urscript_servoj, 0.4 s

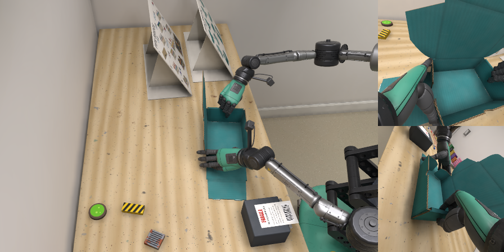R joints 78 28 -64 66 96 -54 -58, 663 -55 44, 24 14 -96, 21 96 19, 0, tips 10 33 123, 18 50 123, 6 46 60, -11 43 56, -22 41 51. L joints 75 51 -72 92 72 -42 73, 632 128 43, 1 -71 -70, -95 -23 22, 96, tips -19 23 109, 30 -147 92, 4 -148 107, -18 -145 97, -28 -106 101. Torso joints 187. Base. Camera 607 917 1001, 14 -67 -73, -97 -23 2
servoj([1.3593, 0.4956, -1.1173, 1.1501, 1.6801, -0.9484, -1.0042]) # right
rq_move(254) # right
set_thumb([0.010, 0.033, 0.123]) # right
set_index([0.018, 0.050, 0.123]) # right
set_middle([0.006, 0.046, 0.060]) # right
set_ring([-0.011, 0.043, 0.056]) # right
set_little([-0.022, 0.041, 0.051]) # right
servoj([1.3036, 0.8916, -1.2514, 1.5977, 1.2534, -0.7312, 1.2672]) # left
rq_move(0) # left
set_thumb([-0.019, 0.023, 0.109]) # left
set_index([0.030, -0.147, 0.092]) # left
set_middle([0.004, -0.148, 0.107]) # left
set_ring([-0.018, -0.145, 0.097]) # left
set_little([-0.028, -0.106, 0.101]) # left
set_torso([0.187])
set_base([0.000, 0.000, 0.0000])

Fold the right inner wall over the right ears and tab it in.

servoj([1.3628, 0.4739, -1.1503, 1.1201, 1.6443, -0.9569, -0.9823]) # right
rq_move(255) # right
set_thumb([0.017, 0.051, 0.118]) # right
set_index([0.019, 0.040, 0.119]) # right
set_middle([0.006, 0.045, 0.063]) # right
set_little([-0.022, 0.041, 0.052]) # right
servoj([1.3075, 0.8823, -1.2514, 1.5869, 1.2564, -0.7351, 1.2633]) # left
set_thumb([-0.021, 0.025, 0.107]) # left
set_index([0.015, -0.141, 0.100]) # left
set_little([-0.028, -0.104, 0.103]) # left
set_torso([0.186])
set_base([0.000, 0.000, -0.0002])
